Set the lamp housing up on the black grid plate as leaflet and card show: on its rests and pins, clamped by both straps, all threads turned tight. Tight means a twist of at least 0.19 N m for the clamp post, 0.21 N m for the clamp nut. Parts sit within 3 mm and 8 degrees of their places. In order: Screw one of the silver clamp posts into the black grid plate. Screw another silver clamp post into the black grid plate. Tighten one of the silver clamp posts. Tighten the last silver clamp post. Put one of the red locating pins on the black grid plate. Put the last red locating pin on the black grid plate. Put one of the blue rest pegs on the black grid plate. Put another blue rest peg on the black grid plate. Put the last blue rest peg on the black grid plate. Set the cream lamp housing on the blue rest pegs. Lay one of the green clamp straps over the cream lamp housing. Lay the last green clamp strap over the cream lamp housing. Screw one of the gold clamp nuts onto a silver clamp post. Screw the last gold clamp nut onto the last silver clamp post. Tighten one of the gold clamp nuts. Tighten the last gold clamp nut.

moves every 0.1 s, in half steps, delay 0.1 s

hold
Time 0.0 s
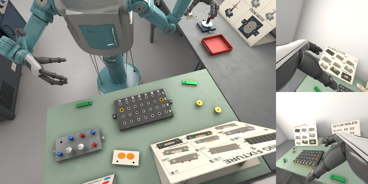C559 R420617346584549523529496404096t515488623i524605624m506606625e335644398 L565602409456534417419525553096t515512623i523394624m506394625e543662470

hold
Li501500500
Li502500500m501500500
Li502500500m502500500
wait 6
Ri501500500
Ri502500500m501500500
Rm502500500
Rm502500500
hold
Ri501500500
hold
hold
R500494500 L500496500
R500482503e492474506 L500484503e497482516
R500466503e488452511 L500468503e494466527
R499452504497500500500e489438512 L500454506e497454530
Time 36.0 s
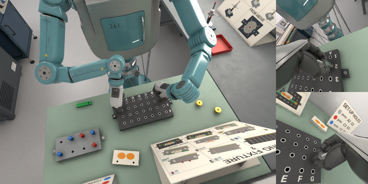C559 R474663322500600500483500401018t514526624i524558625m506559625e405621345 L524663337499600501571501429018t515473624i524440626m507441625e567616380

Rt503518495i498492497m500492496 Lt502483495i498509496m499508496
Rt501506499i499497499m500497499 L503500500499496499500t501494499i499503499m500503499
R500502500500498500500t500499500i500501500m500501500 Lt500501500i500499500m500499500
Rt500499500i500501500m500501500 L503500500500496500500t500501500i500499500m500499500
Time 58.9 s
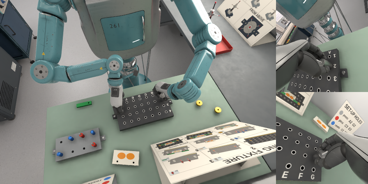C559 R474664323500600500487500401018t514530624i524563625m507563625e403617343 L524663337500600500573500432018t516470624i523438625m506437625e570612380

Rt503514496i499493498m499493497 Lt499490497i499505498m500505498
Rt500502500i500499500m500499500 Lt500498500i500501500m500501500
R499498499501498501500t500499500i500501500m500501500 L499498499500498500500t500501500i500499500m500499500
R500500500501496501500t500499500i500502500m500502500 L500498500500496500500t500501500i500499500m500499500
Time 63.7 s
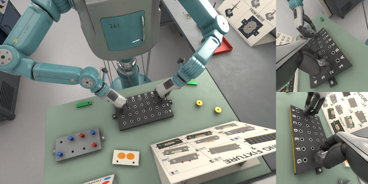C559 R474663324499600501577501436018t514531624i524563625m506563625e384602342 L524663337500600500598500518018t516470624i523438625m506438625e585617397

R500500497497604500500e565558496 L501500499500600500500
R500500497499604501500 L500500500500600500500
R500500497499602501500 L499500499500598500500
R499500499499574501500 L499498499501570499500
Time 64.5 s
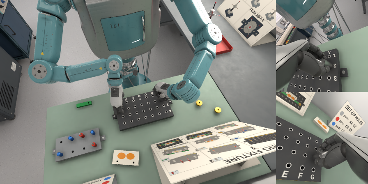C559 R474663323501600500489500401018t514530624i524563625m506563625e403616342 L524663337500600500571500430018t516470624i523438625m506438625e570611379

hold
hold
Lt499477492
L499498499
hold
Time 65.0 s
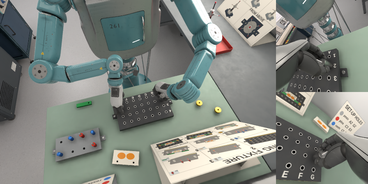C559 R474663323500600500489500401018t514530624i524563625m506563625e403616342 L524663337500600500572500430018t515470624i523438625m506438625e570612379

hold
R499500499501498501500t502515496i499493498m500493498 L499498499500498500500t500485496i499508498m500507498
Rt501504499i500498499m500498499 Lt500496499i500502499m500502499
R499500499500498500500t500499500i500501500m500501500 L500498500499496501500t500501500i500499500m500499500
R499500499500490500500t500499500i500502500m500502500 L500498500499490501500t500501500i500499500m500499500
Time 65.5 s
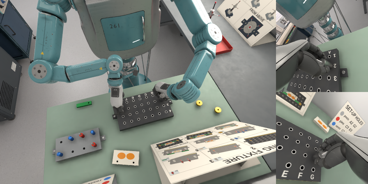C559 R474663323500600500490500401019t515529625i524563625m506563625e403615341 L524663337500600500573500431020t516471624i524437625m506437626e571612380

R499500499500456500500t500499500i500502500m500502500 L500498500500458500500t500502500i499498500m500498500
R499500499500420500500t500498500i500503500m500503500 L499500499500424500500t500502500i499498500m500498500
R500500500500402500500t500496499i500504500m500504500e419446500 L500500500500406500500t500504500i500495500m500495500e559518566
R500500500500398500500i500504500m500504500 L501500501500402500500
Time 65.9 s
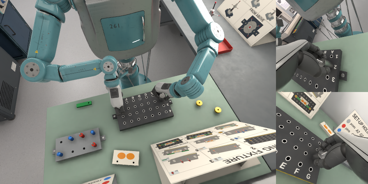C559 R474663323500600500528500404025t515526625i524566625m506566625e391609341 L524663337500600500593499463025t515474624i523434626m506434626e579615389

R499500501500398500500t500498500 L501500501501402501500t500502500
R499500501503400500500 L499502501500404503500
R499498501501408499500e478438488 L500500500499414501500
R500498500501418499500e500432479 L501500501499422501500
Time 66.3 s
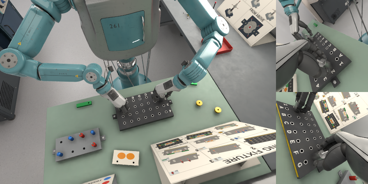C559 R473664323499600500585501447031t515523624i524569625m506569625e382597341 L524663337500600500595500532031t515476624i524430626m506431626e588618402

R501498499501426499500 L500500500499428501500
R500498497501430499500 L499500501500434500500
R500500497501434499500m501500500 L499500501500436500500
R500500497500432500500e524518492 L500500500500432500500
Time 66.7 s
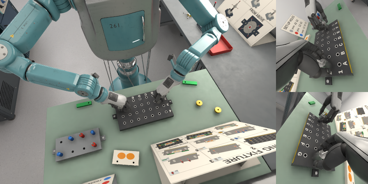C559 R473663323499600500600501498031t515523624i524569625m506569625e386588337 L524663337500600500567500574031t515476624i524430626m506430626e588621409

R503498500500420500500e532544494 L500500500500422500500
R501500501501408499500 L499500499500412500500
R501500501501400499500 L500500497500406500500
R501500501500398500500 L500500500500402500500
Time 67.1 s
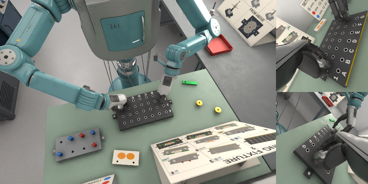C559 R473663323500600500583500555031t515523625i524570625m507569625e395595334 L524663337500600500514500599031t515476624i524430626m506430626e579631410

R501500501499398501500e594500479 L500500500499402499500
R500500500499408501500 L500500500500412497500
R500498497499444501500 L499500501501446499500
L499500501501480499500
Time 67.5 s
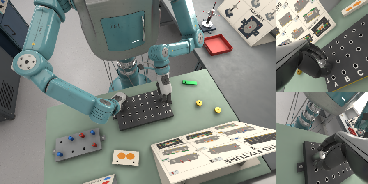C559 R474663323501600500530499595031t515523625i524570625m507569625e411596331 L524663337499600499451500587031t515476624i524430626m506430626e563639406

R500500500499496501500
hold
hold
R499502499
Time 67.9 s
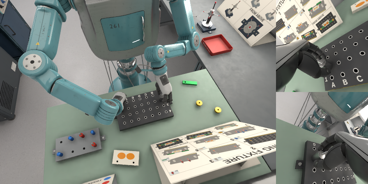C559 R474663323500600500526500596031t515523625i524570625m507569625e412596331 L524663337500600500448500585031t515476624i524430626m506430626e562639405

hold
L500502500
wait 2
Rt500501500 Lt500498500i500502500m500501500
R500500500500502500500t500506500i500496500m500495500 Lt500494500i500506500m500506500
